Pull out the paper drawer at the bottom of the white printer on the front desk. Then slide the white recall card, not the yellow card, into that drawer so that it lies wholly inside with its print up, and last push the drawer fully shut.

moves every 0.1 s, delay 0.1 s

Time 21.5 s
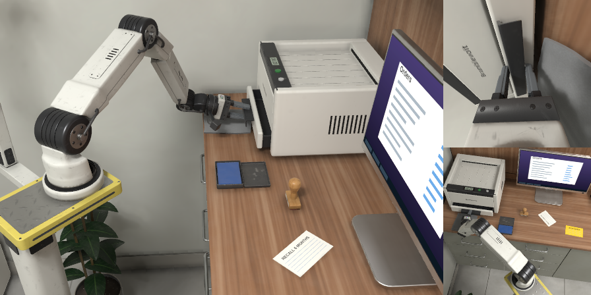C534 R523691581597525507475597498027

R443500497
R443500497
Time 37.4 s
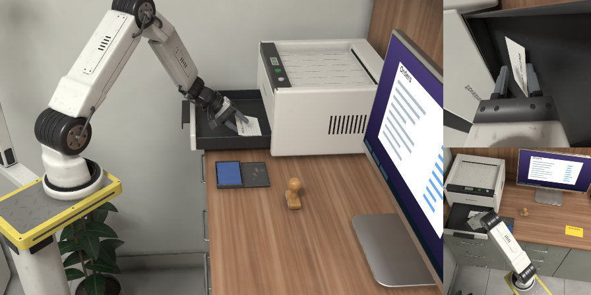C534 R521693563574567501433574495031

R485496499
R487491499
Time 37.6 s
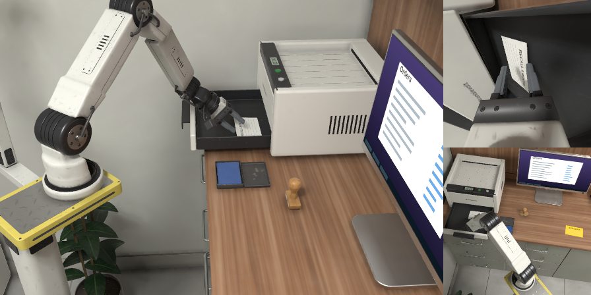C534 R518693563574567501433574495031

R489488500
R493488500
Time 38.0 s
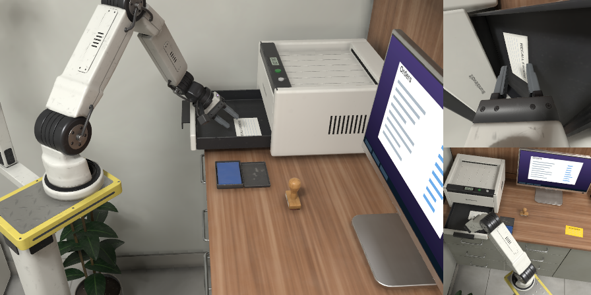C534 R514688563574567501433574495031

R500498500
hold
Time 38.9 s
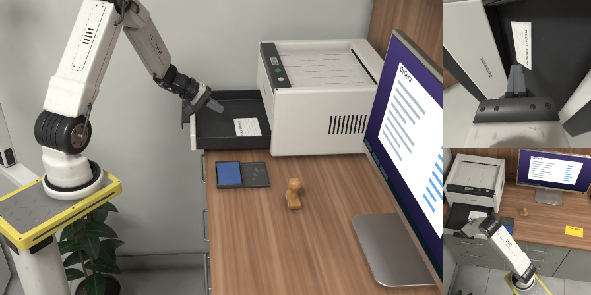C534 R504679566582558503442582496000

R451493515501499491500
R450500516501500491500
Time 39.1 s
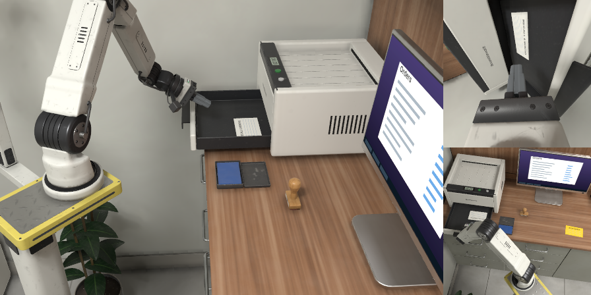C534 R493676568585552504448585496000

R452508516501500491500
R455515515501499490500
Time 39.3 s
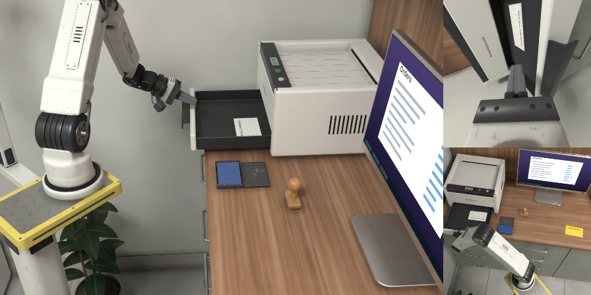C534 R483677572588546505454589497000

R464523513501499490500
R476528511501499491500
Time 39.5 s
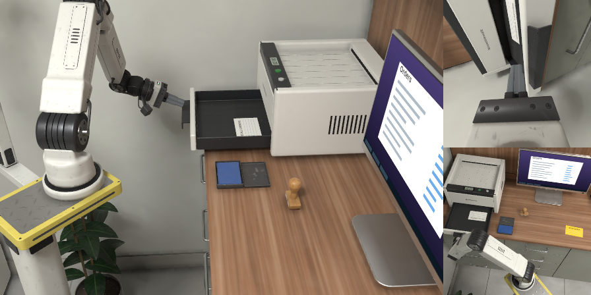C534 R474680575592540506460592497000

R493527507501500493500
R508521504500500495500
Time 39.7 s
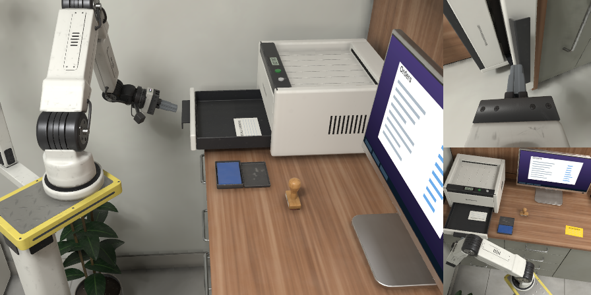C534 R470686577594534506466594498000

R522512503
R531505503
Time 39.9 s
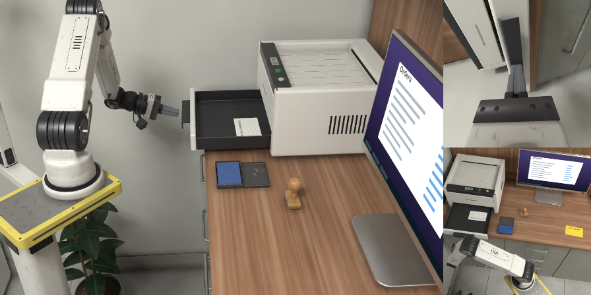C534 R472690577595531506469595498000

R539501503
R545501503
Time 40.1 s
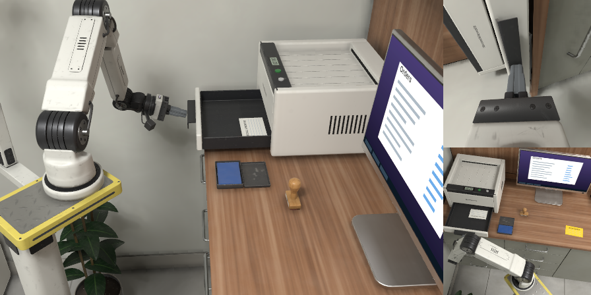C534 R479691578595531506469595498000

R548500503
R549500503
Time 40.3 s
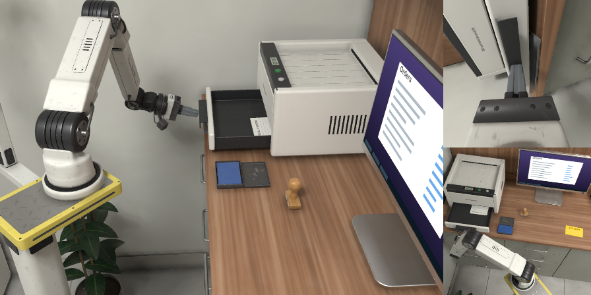C534 R489691579595531506469595498000

R549500503
R549500503
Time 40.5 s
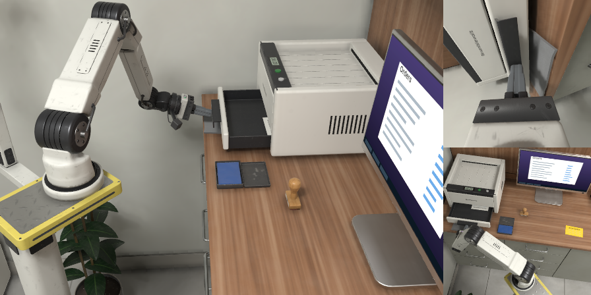C534 R499691579595531506469595498000

R548500503
R547500503
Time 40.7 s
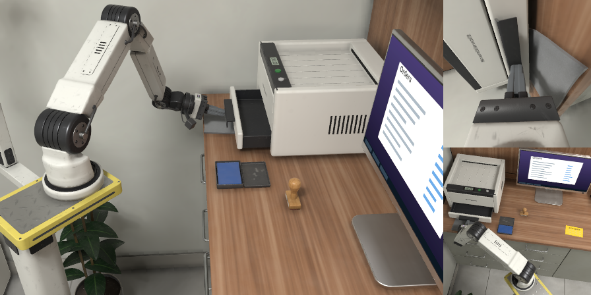C534 R509691580595531506469595498000

R544500502
R538500502
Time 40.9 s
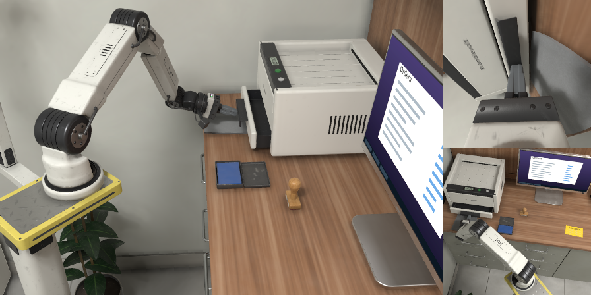C534 R519691581595531506469595498000

R529500502
R520500501
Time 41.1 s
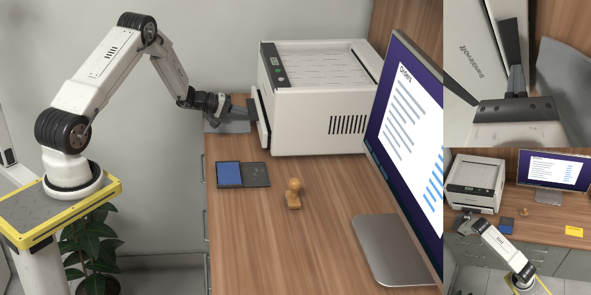C534 R526691581595531506469595498000

R513500501
R507500500
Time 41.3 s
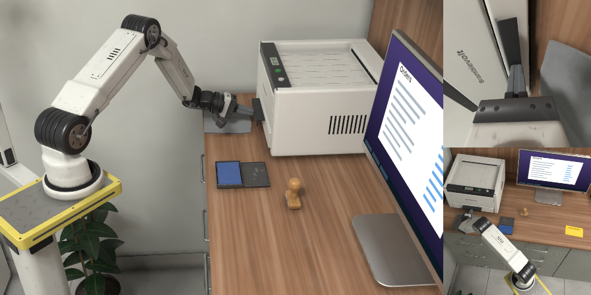C534 R530691581595531506469595498000

R504500500
R504500500
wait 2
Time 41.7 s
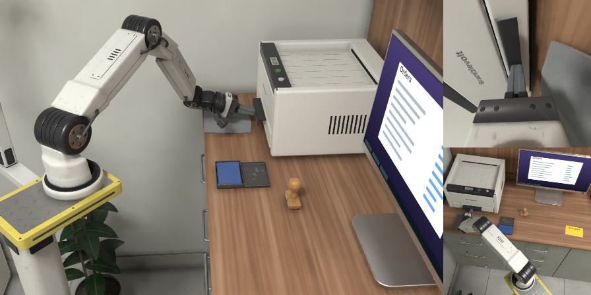C534 R531691581595531506469595498000

R499498500
R494496499500500500519
R482490499
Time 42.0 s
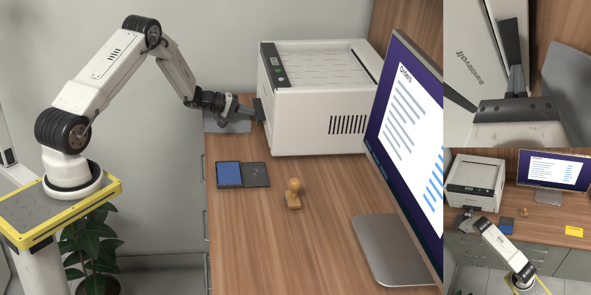C534 R530691581595531506469595497000

R471485498500500500540
R465480499501500500540
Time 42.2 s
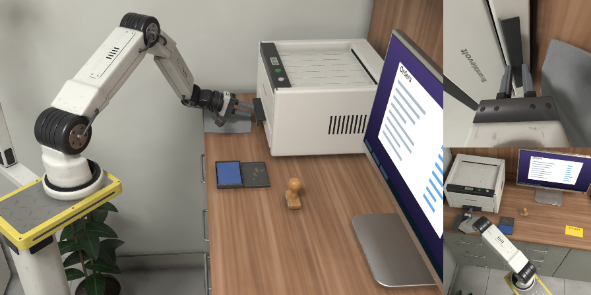C534 R527689581595531506469595498019

R465479498500500500528
R472482498
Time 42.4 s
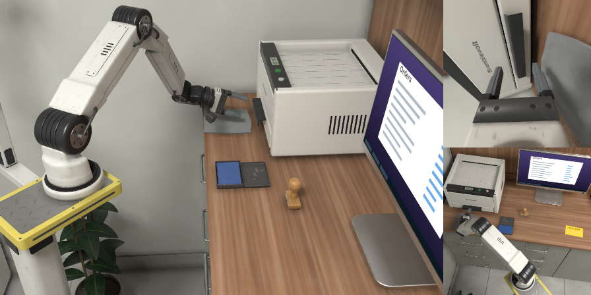C534 R520685581595531507469595498059

R482488499
R491494499
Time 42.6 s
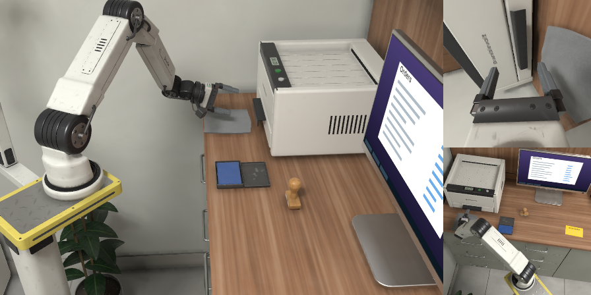C534 R514681580595531507469595498068

hold
hold
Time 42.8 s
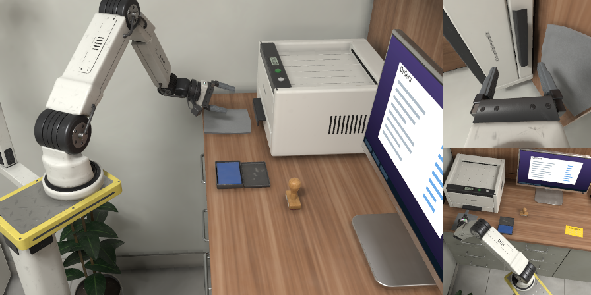C534 R512679580595531506469595498068

hold
hold
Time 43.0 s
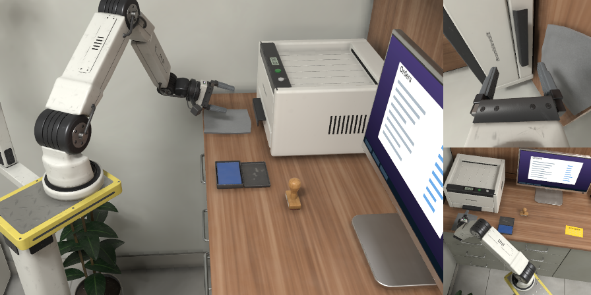C534 R512679580595531506469595498068

hold
hold
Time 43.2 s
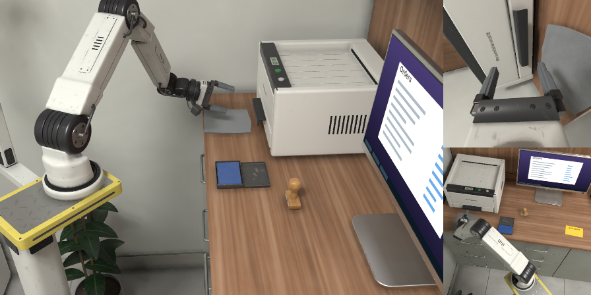C534 R512679580595531506469595498068

hold
hold
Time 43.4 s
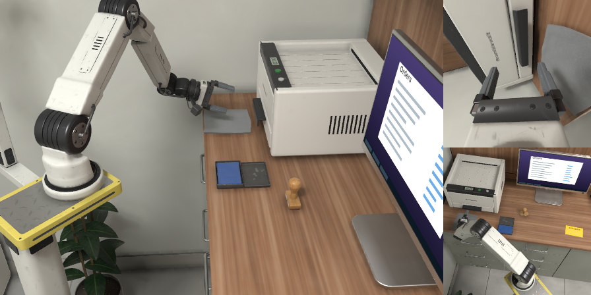C534 R512679580595531506469595498068

hold
hold
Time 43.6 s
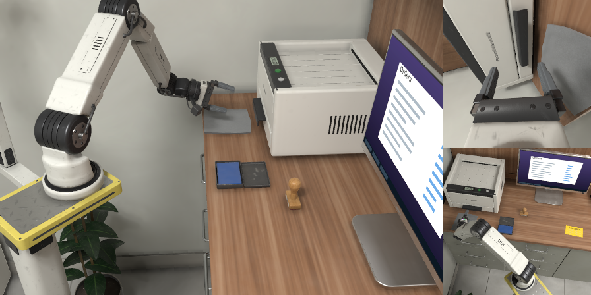C534 R512679580595531506469595498068

done
